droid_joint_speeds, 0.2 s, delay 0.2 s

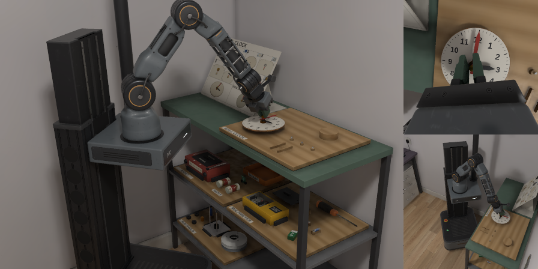R joints -31 29 116 75 21 73, 446 308 84, 21 52 -83, 94 -35 2, 12. Torso joints 518. Base. Camera 794 -1487 765, -30 87 -39, 95 31 -4

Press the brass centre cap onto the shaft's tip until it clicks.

[-0.02, -0.01, 0.04, 0.22, -0.09, -0.11, 1.00, 0.000, 0.000, 0.000, 0.00]
